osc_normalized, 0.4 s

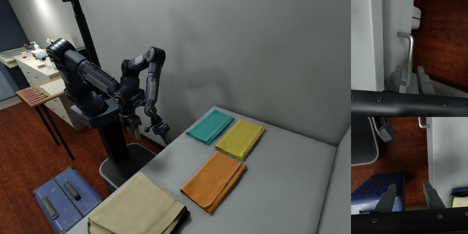R 507 -177 987, 3 0 -100, 100 -4 3, 50. L 548 9 812, 53 0 -85, -85 1 -53, 27. Base. Camera 1169 -575 1600, -55 60 -58, 77 64 -8

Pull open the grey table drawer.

[0.000, 0.000, 0.000, 0.000, 0.000, 0.000, 0.09, 0.061, 0.000, -0.122, 0.000, 0.000, 0.000, 0.51, 0.000, 0.000, 0.000]
